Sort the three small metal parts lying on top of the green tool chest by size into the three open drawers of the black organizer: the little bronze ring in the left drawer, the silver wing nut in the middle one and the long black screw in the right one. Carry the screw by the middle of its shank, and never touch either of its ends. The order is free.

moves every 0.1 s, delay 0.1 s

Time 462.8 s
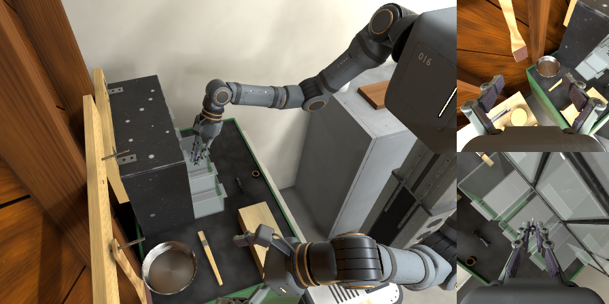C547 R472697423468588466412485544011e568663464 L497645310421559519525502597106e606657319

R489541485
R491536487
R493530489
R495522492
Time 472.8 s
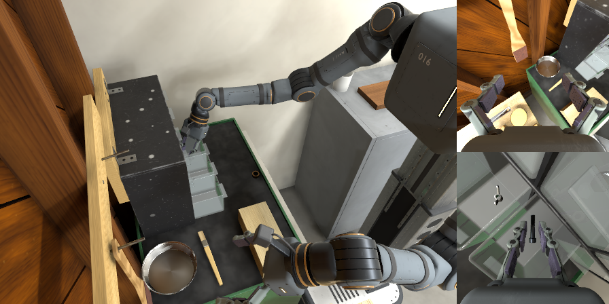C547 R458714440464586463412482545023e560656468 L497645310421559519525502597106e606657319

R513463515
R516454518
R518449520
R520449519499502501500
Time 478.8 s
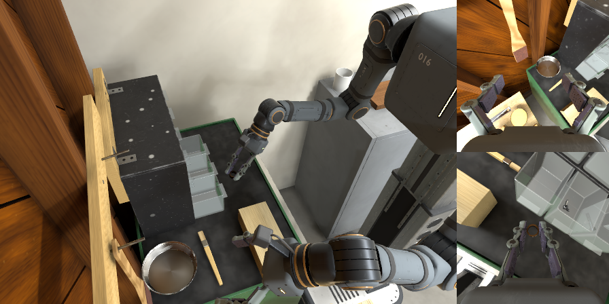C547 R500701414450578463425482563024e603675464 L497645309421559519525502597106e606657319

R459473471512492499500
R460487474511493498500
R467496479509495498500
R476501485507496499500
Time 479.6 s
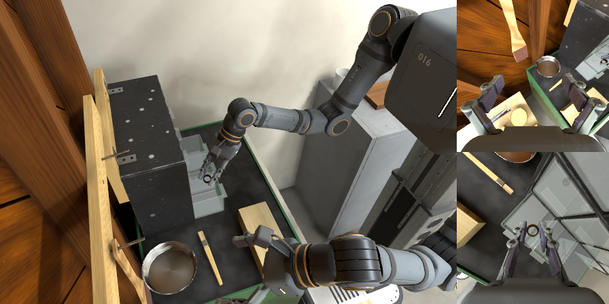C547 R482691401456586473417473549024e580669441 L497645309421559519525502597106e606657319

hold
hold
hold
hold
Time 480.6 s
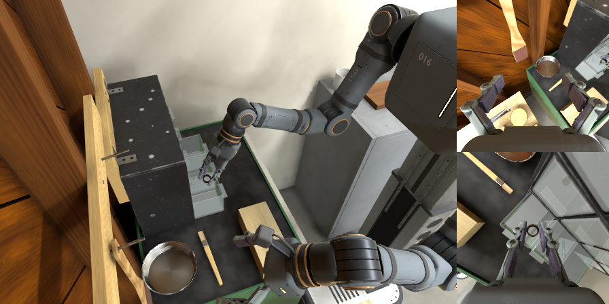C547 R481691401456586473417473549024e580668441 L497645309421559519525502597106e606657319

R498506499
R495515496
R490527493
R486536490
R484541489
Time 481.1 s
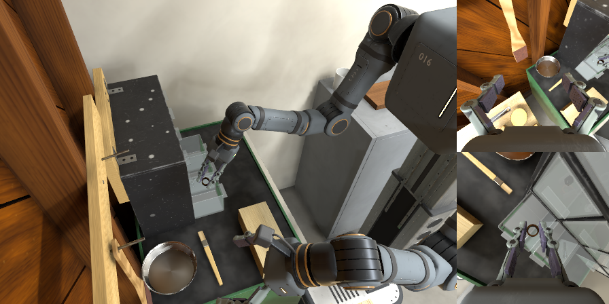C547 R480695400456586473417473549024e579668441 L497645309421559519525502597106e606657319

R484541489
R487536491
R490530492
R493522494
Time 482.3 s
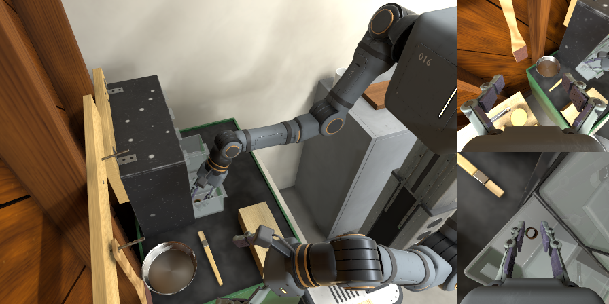C547 R472714395456586473417472549031e574665438 L497645309421559519525502597106e606657319

R507484505
R512471508
R517460512
R521451514
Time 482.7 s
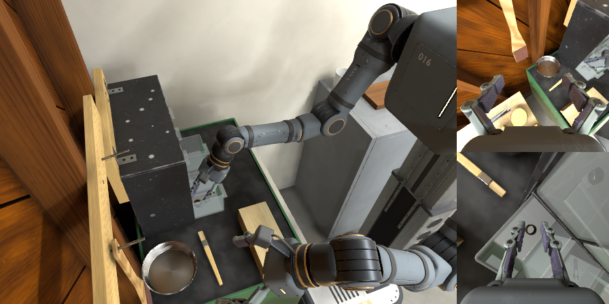C547 R474709396456586473417472549031e576666439 L497645309421559519526502597106e606657319

R524446516
R527445516
R529447515
R530452513
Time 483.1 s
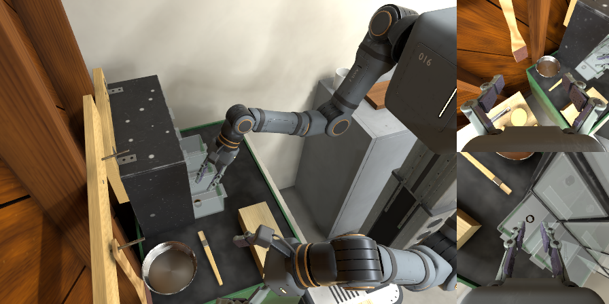C547 R481693400455585473417472549031e580669441 L497645309421559519526502597106e606657319

R529459511500499499529
R524468508
R518477506
R511487504500500499500
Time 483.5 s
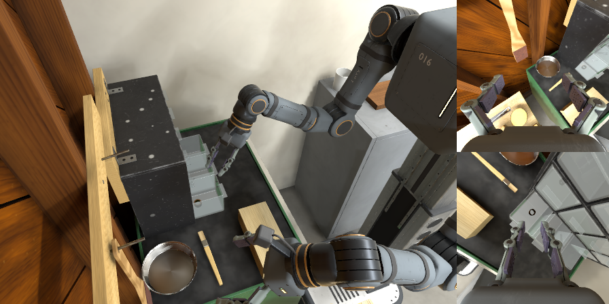C547 R489681404455585473417472548034e583670441 L497645309421559519526502597106e606657319

hold
hold
hold
hold
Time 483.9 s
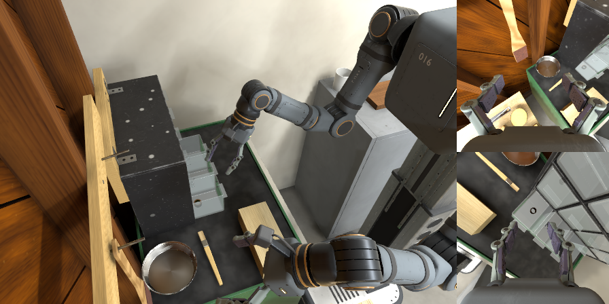C547 R491679404456586473417472549060e584670441 L497645309421559519526502597106e606657319

hold
hold
hold
hold
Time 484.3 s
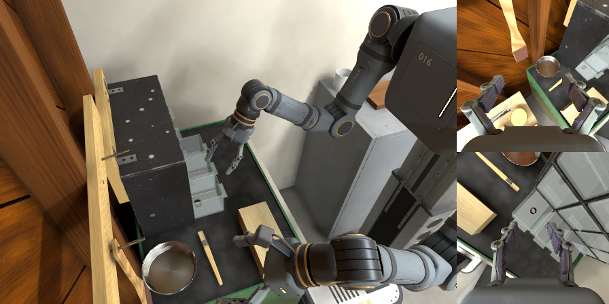C547 R491679404456586473417473549060e584670441 L497645309421559519526502597106e606657319

hold
hold
hold
hold
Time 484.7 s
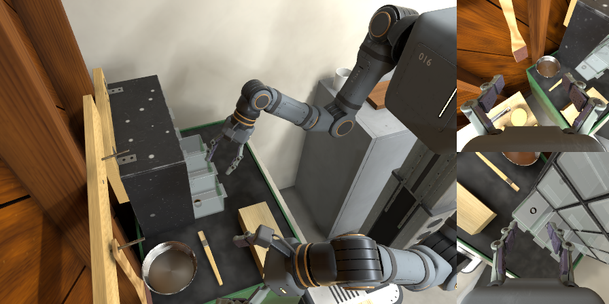C547 R491679404456586473417473549060e584670441 L497645309421559519525502597106e606657319

done
